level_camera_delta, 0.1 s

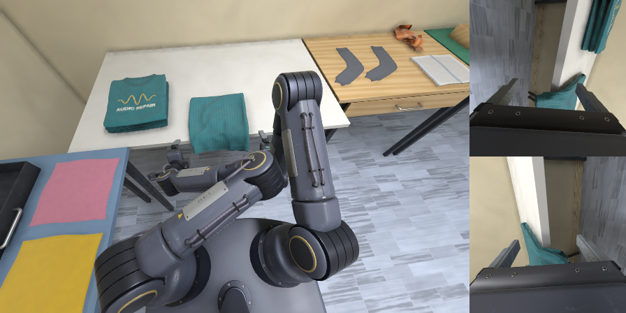R 115 680 473, -12 38 92, 5 93 -37, 108. L -228 679 421, -11 56 82, -13 -83 55, 108. Base. Camera 689, 0 86 52, 100 0 0

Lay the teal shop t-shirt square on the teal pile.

R500505503504500500500 L500506505508503507500 B500500500
